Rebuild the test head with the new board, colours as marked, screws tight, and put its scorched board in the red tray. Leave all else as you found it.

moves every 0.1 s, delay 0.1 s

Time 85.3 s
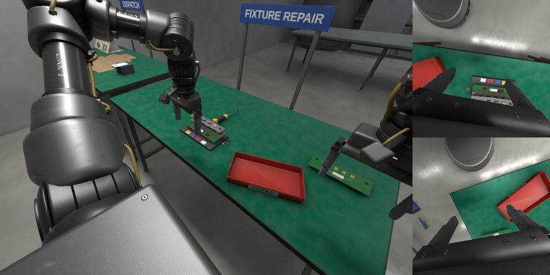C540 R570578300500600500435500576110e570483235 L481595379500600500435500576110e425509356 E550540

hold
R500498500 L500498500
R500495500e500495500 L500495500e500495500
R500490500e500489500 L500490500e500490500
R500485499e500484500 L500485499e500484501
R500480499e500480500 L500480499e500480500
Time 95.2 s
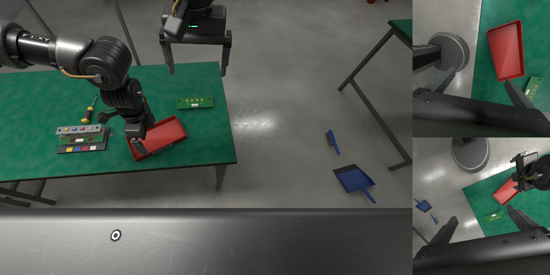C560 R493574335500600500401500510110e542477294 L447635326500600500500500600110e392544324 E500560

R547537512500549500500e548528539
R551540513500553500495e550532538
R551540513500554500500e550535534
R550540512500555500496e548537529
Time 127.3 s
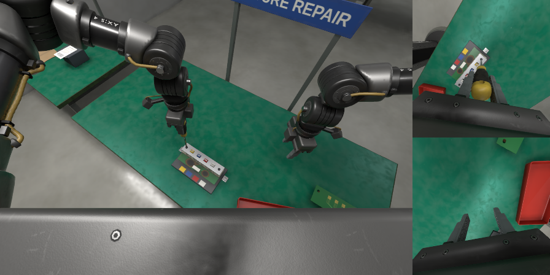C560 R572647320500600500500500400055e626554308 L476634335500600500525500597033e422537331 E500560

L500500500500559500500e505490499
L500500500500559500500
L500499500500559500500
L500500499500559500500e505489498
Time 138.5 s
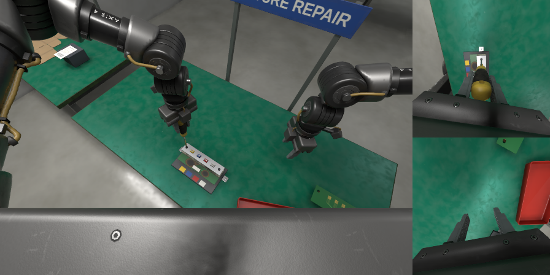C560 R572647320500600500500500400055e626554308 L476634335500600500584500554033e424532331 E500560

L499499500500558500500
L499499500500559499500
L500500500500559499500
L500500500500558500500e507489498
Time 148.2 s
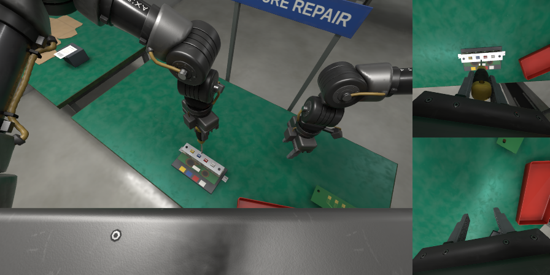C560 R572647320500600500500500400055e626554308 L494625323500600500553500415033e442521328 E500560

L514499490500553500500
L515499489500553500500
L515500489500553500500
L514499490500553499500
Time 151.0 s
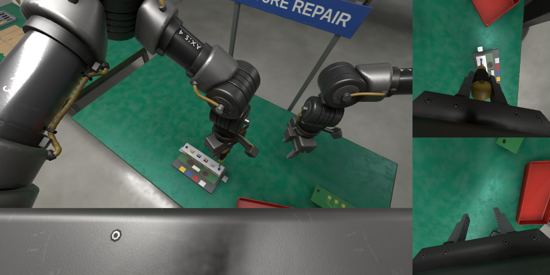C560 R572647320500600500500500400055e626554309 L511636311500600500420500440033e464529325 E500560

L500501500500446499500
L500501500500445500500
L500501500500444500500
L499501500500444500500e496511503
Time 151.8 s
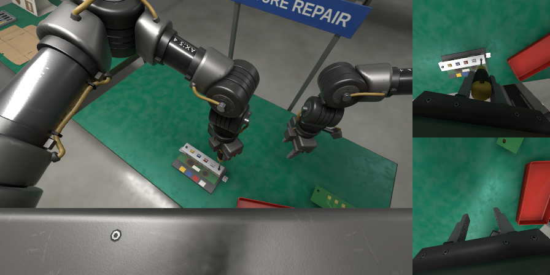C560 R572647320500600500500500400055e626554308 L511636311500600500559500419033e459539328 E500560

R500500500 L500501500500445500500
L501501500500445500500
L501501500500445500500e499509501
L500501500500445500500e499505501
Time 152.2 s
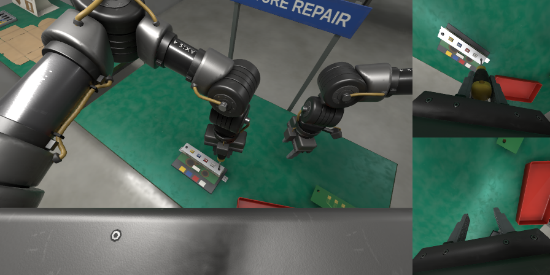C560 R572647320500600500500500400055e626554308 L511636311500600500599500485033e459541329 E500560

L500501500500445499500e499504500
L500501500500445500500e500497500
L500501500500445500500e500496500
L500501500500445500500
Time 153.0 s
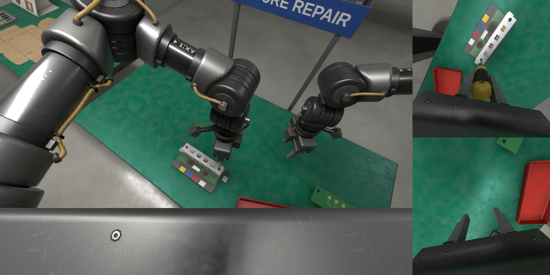C560 R572647320500600500500500400055e626554308 L511636311500600500514500599033e459541329 E500560

L500501500500445500500e500497500
L500501500500457500500
L500501500500477500500
hold
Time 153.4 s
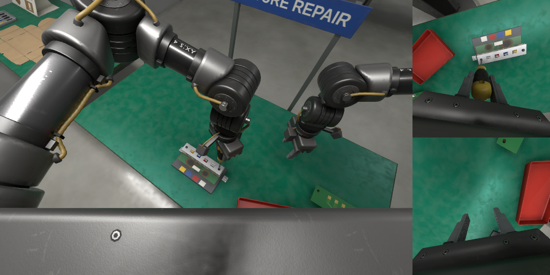C560 R572647320500600500500500400055e626554308 L511636311500600500450500587033e459541329 E500560

hold
hold
L500498499500504500500
L500495499500511500500
L500495500500529500500e502488498
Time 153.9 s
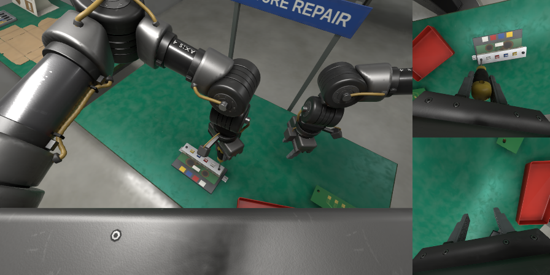C560 R572647320500600500500500400055e626554308 L511636311500600500449500586033e459542329 E500560

L500497500500547500500e504487497
L499499500500556500500
L500499499500558500500e504488497
L500500500500558500500
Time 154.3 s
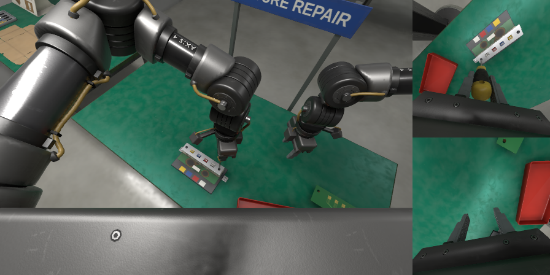C560 R572647320500600500500500400055e626554308 L511634311500600500503500600033e459537328 E500560

L500500500500558500500
L500500500500559500500e505488496
L500499500500559500500
L499499500500558500500
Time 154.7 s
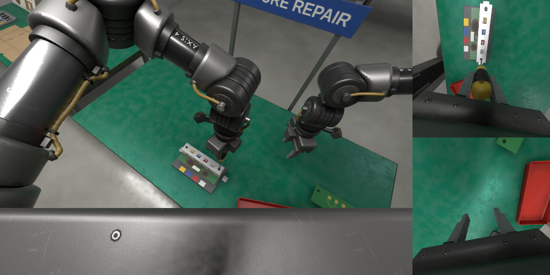C560 R572647320500600500500500400055e626554308 L511635310500600500576500565033e461533326 E500560

L499499499500558500500e506489495
L500500499500559500500
L500500500500559499500
L500500500500558499500e499498500
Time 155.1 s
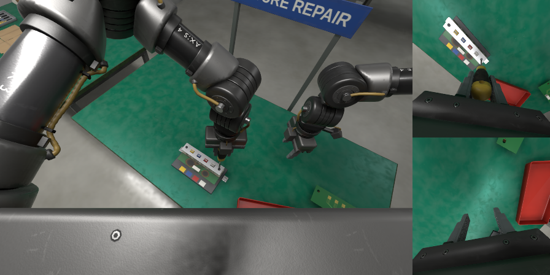C560 R572647320500600500500500400055e626554308 L511634310500600500599500487033e464528325 E500560

L500499501500558500500
L500499500500558500500e500500500
L500499500500559500500e500502500
L500500499500558500500
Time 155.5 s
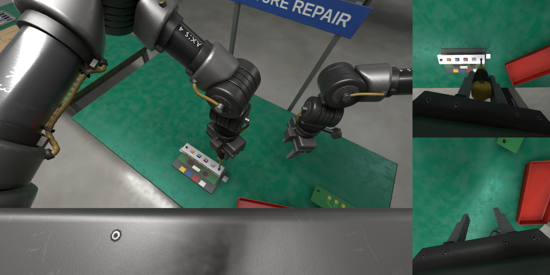C560 R572647320500600500500500400055e626554308 L511635310500600500557500418033e464527324 E500560

L500500500500559500500e501499499
L500499500500559500500e500500500
L499500500500559500500
L499500500500558500500e499501501
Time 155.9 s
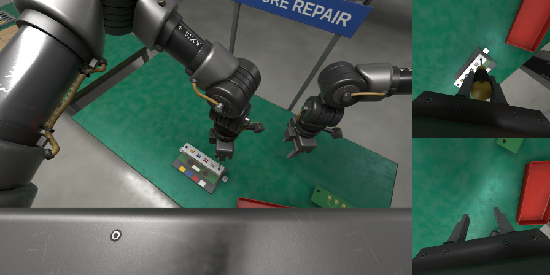C560 R572646320500600500500500400055e626554308 L511634310500600500477500403033e464527324 E500560

L500500500500555500500
L500502500500542500500
L500505500500523500500e498510503
L500505499500490500500e492520508
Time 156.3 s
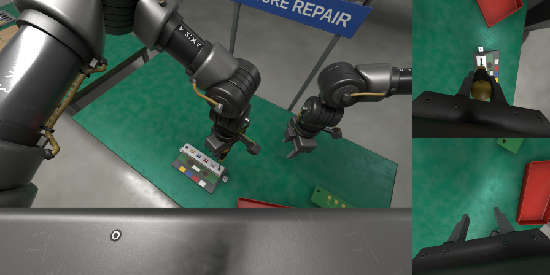C560 R572647320500600500500500400055e626554308 L511635310500600500417500444033e465526324 E500560

L500502500500462500500
L499501500499448500500
L499501500499444500500
L499501499500444500500
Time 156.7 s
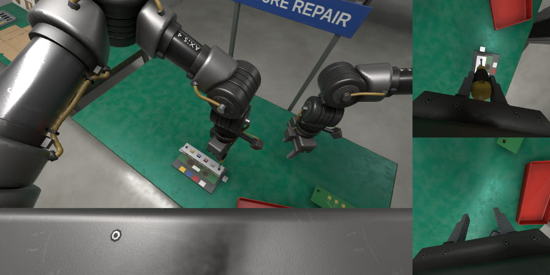C560 R572647320500600500500500400055e626554308 L511636311500600500444500417033e462533326 E500560

L499501499500443500500
L499501500500443500500
L500501500500444500500e496509503
L500501500500444500500e499503501
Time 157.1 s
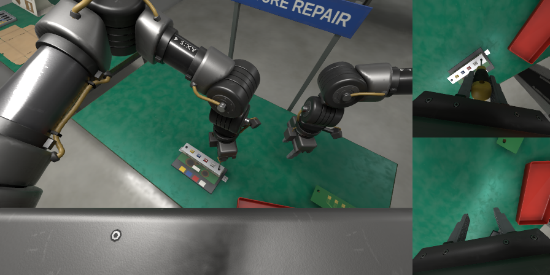C560 R572647320500600500500500400055e626554308 L511636311500600500520500402033e460538328 E500560

L500501499500444500500
L500501499500444500500
L500501500500444500500
L500501500499443500500e498505501
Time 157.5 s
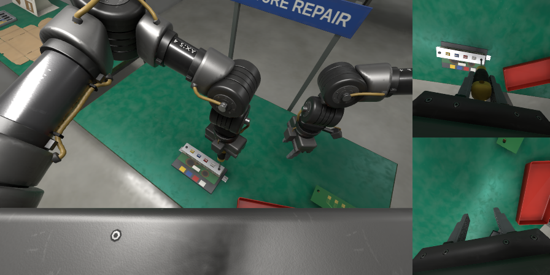C560 R572647320500600500500500400055e626554308 L511636311500600500584500445033e459541329 E500560

L500501500500443499500e501496499
L500501499500444500500
L500501499500444500500e499503501
L500501500500443500500e500497500
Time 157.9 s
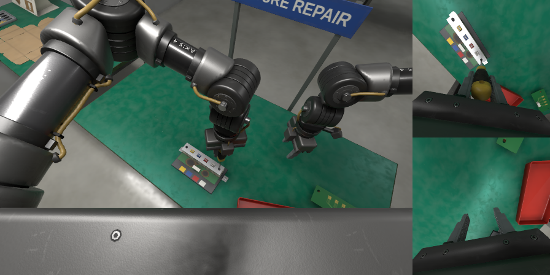C560 R572646320500600500500500400055e626554308 L511635311500600500598500522033e459541329 E500560

L500501500499444499500
L500501500500444500500e497505502
L500501500500445500500e502498499
L500501500500445500500
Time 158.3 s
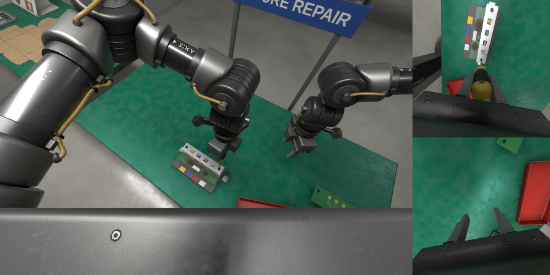C560 R572647320500600500500500400055e626554308 L511636310500600500552500585033e458542329 E500560

L500501500500444500500e498503501
L500501500500443500500e500500500
L500501500500448500500e500494500
L500501500500467500500
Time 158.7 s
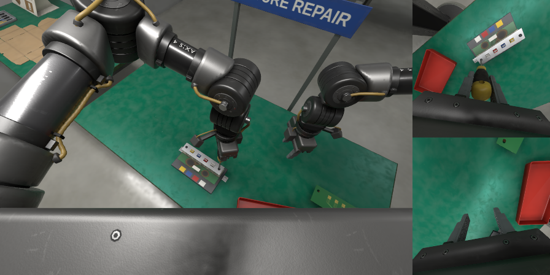C560 R572647320500600500500500400055e626554308 L511635311500600500476500597033e459541329 E500560

L499501500500486500500
hold
hold
L500501499
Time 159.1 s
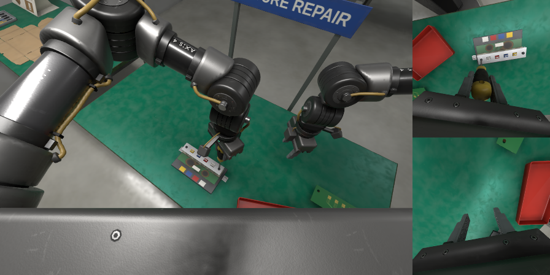C560 R572647320500600500500500400055e626554308 L511635311500600500447500585033e459541329 E500560

L499499499500503500500
L499496499500506500500
L499495500500519500500
L500496500500538500500
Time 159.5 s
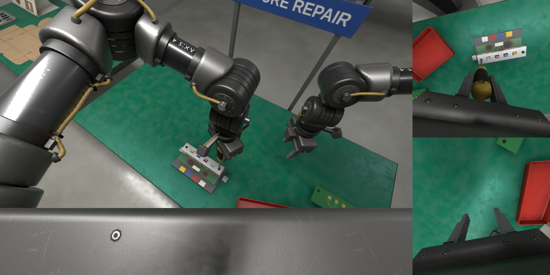C560 R572647320500600500500500400055e626554308 L511635310500600500450500587033e458540329 E500560

L500499500500553500500e504487497
L500500500500558500500
L500500500500559500500
L500499499500558500500
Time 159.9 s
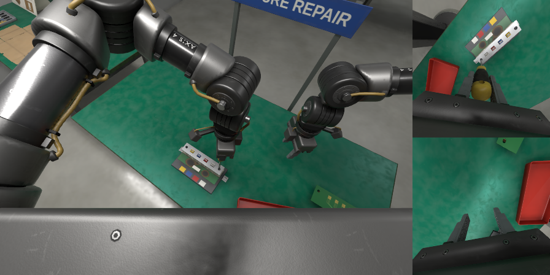C560 R572646320500600500500500400055e626554308 L511634311500600500514500599033e460536328 E500560

L500499499500558500500e505487496
L500499500500558500500
L500500500500559500500
L500500500500559500500e504487496
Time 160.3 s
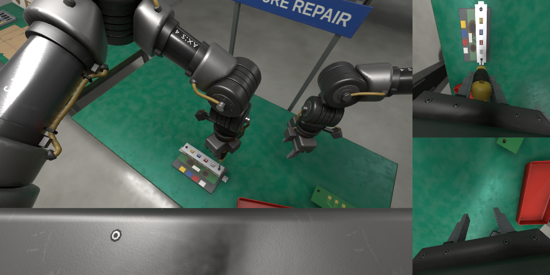C560 R572646320500600500500500400055e626554308 L511634310500600500582500557033e462531326 E500560

L500500500500558500500
L500499500500558499500
L500499500500558499500e500497499
L500499500500558500500
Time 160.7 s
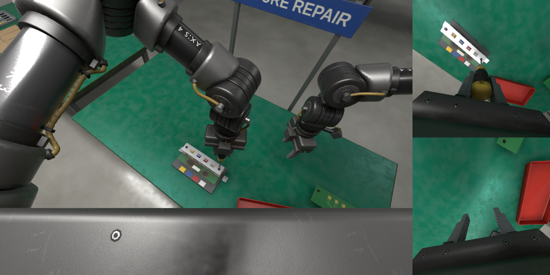C560 R572647320500600500500500400055e626554308 L511634310500600500597500477033e464527324 E500560

L500500500500558500500e503497498
L500500500500558500500e499502501
L500500500500559500500
L500500500500559500500e499502501
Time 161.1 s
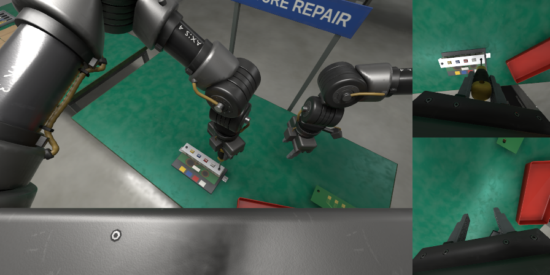C560 R572647320500600500500500400055e626554308 L511634310500600500549500413033e464526324 E500560

L500499500500559500500e499502501
L499500499500559500500
L500499500500559500500e498500501
L500499500500559500500
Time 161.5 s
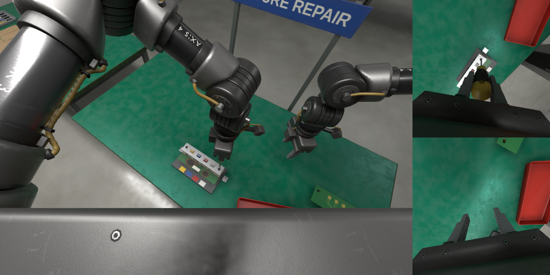C560 R572647320500600500500500400055e626554308 L511634310500600500468500405033e464527324 E500560

L500501500500549500500
L500504500500534500500e502503500
L500505499500507500500e495516506
L499503500500475500500e493519507
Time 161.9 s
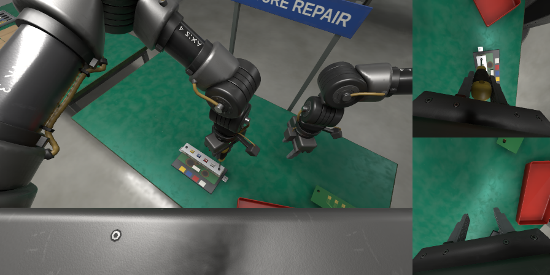C560 R572647320500600500500500400055e626554308 L511635311500600500415500447033e464527324 E500560

L499501500500453500500
L499501500500445499500
L499501500500444500500
L499501500500444500500
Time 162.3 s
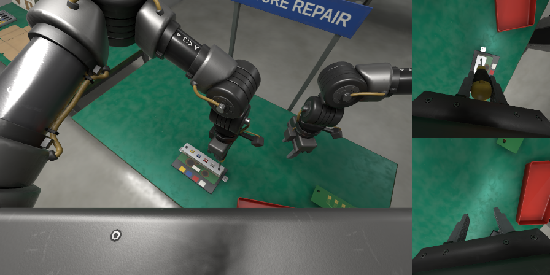C560 R572647320500600500500500400055e626554308 L511635310500600500453500412033e462533326 E500560

L499501500500444500500
L499501500500444500500
L499501500500444500500e499505501
L500501500500444500500
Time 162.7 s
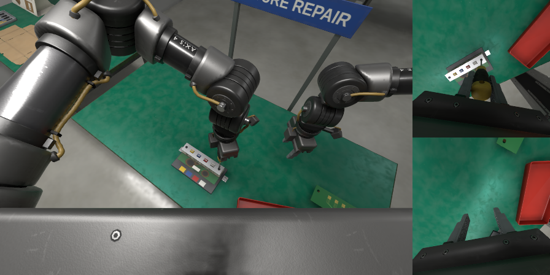C560 R572647320500600500500500400055e626554308 L511635311500600500530500404033e459538328 E500560

L500501499500444500500
L500501499500444500500e499509501
L500501500499444500500
L500501500499444500500e500501500
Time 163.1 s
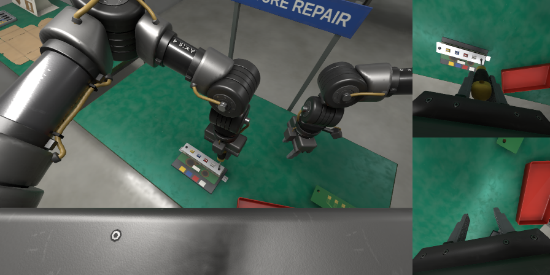C560 R572647320500600500500500400055e626554308 L511635311500600501589500454033e459540329 E500560

L500501499500444500500e501499500
L500501499500444500500
L500501499500445500500e500501500
L500501500499444500500e501495499
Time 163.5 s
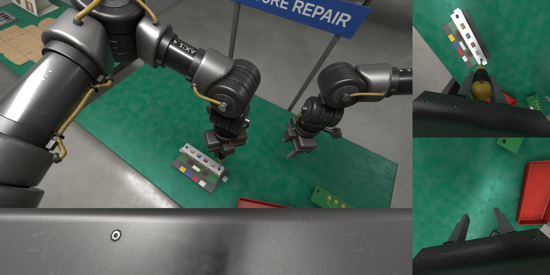C560 R572647320500600500500500400055e626554308 L511636311500600500595500532033e459542329 E500560

L500501500500444500500
L500501499500444500500
L500501500500444500500e500499500
L500501500500445499500
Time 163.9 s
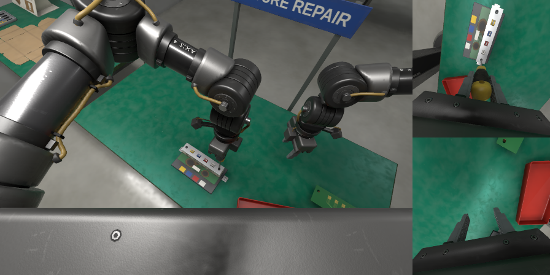C560 R572647320500600500500500400055e626554308 L511635310500600500543500590033e459542329 E500560

L500501500500444499500e499503500
L500501500500444500500e500503500
L500501500500456500500e502494499
L500501500500477500500
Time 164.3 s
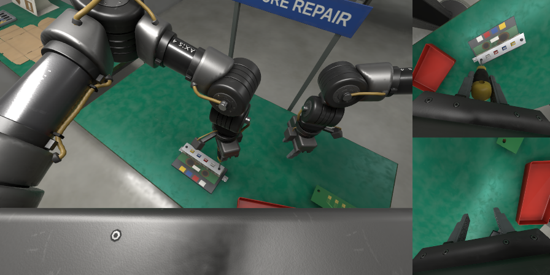C560 R572646320500600500500500400055e626553308 L511635311500600500466500594033e459541329 E500560

hold
hold
hold
L500498500500504500500
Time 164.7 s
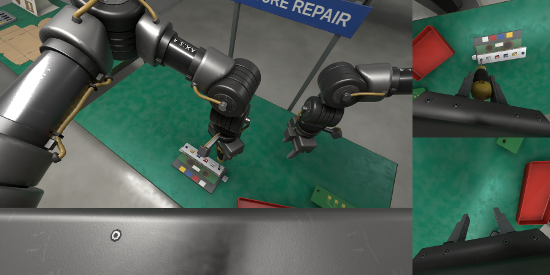C560 R572647320500600500500500400055e626554308 L511635310500600500447500585033e459540329 E500560

L500495500500511500500
L499495500500529500500
L499497500500547500500
L500499499500556500500e504488497
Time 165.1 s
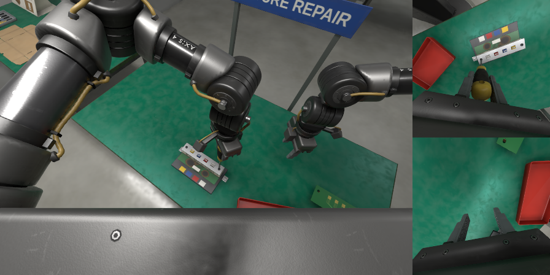C560 R572647320500600500500500400055e626554308 L510634310500600500473500596033e459538328 E500560

L500500500500558500500
L500500500500558500500
L500500500500559500500e505488496
L500499500500559500500
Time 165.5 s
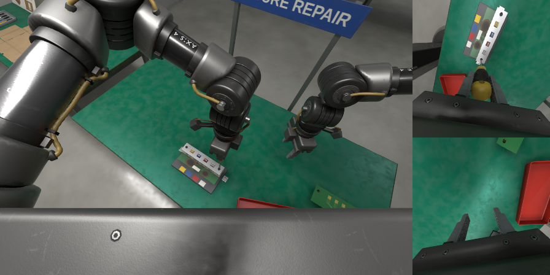C560 R572647320500600500500500400055e626554308 L511634310500600500553500585033e460534327 E500560

L500499500500558500500
L499499500500558500500e506489495
L500500500500559500500
L500500500500558500500
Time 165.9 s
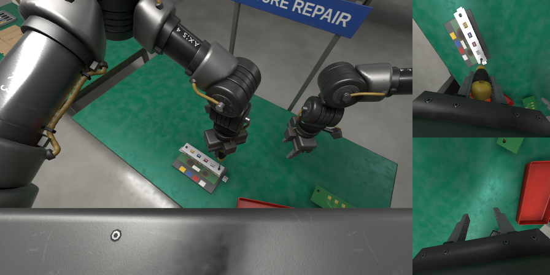C560 R572647320500600500500500400055e626554308 L511634311500600500598500518033e463529325 E500560

L500500500500558500500
L500499500500559500500e500497499
L500499500500559500500
L500500500500558500500e498503502
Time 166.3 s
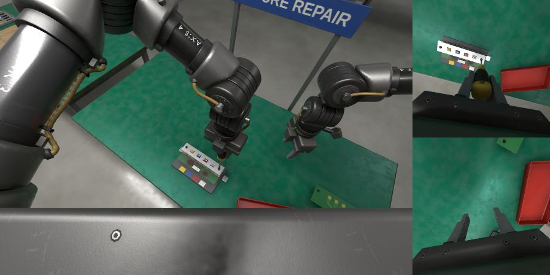C560 R572647320500600500500500400055e626554308 L511634311500600500579500439033e464526324 E500560

L500499500500558500500
L500500500499558500500e500499500
L500500500500558500500e498502501
L500500499500559500500
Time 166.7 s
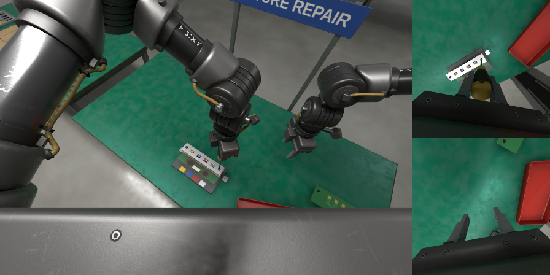C560 R572647320500600500500500400055e626554308 L511634311500600500509500400033e464526324 E500560

L500499499500559500500e500500500
L500499500500559500500e500500500
L500500500500555500500
L500503500500542500500
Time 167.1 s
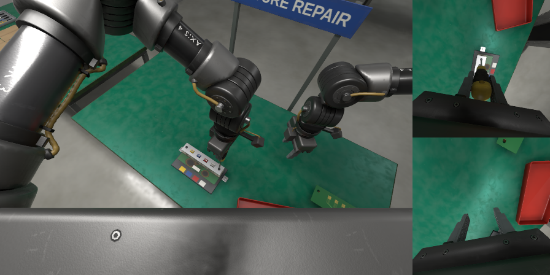C560 R572647320500600500500500400055e626554308 L511634310500600500432500427033e464527324 E500560

L500505499500522500500e498507503
L500504499500490500500e494519507
L500502500500462500500e491518508
L499501501499447499500
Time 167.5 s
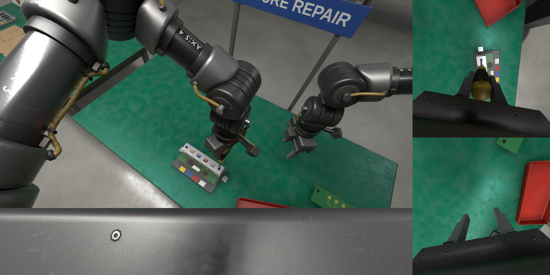C560 R572647320500600500500500400055e626554308 L511635310500600501423500436033e464529325 E500560

L499501501499445499500
L499501500500444500500
L499501500500443500500
L500501500500444500500
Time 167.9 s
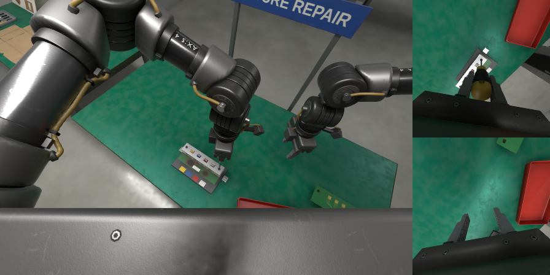C560 R572647320500600500500500400055e626554308 L511635311500600500490500400033e461535327 E500560

L500501500500444500500e498509502
L500501500500444500500e499504501
L499501500500444500500
L500501499500444500500e499507501
